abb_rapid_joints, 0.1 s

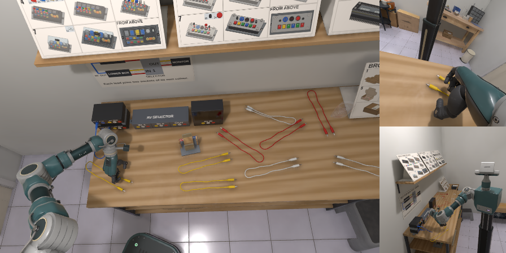R joints 63 15 119 91 -90 -100 157, 155 -444 51, -24 0 -97, -3 100 1, 27, tips 16 17 107, 16 74 108, 6 43 74, -10 41 66, -22 40 59. Torso joints 855. Base. Camera -384 -316 1276, 24 -35 -91, -92 -37 -10
MoveAbsJ [62.5,15.2,119.2,91.1,-89.8,-99.6,157.0], vmax, fine, tool0;
g_MoveTo 26.7;
Set_thumb [16.2,16.9,107.5];
Set_index [16.4,73.9,107.6];
Set_middle [6.1,43.4,74.3];
Set_ring [-9.6,40.7,66.4];
Set_little [-21.7,39.6,59.3];
Set_torso [855.5];
Set_base [0.0,0.0,0.0];

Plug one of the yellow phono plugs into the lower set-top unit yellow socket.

MoveAbsJ [62.2,15.0,119.6,91.1,-89.4,-99.3,157.0], vmax, fine, tool0;
g_MoveTo 14.9;
Set_thumb [17.2,26.7,106.2];
Set_index [16.8,68.5,107.9];
Set_middle [6.1,43.5,73.8];
Set_ring [-9.6,40.7,65.9];
Set_little [-21.6,39.8,59.2];
Set_base [0.1,-0.1,0.0];
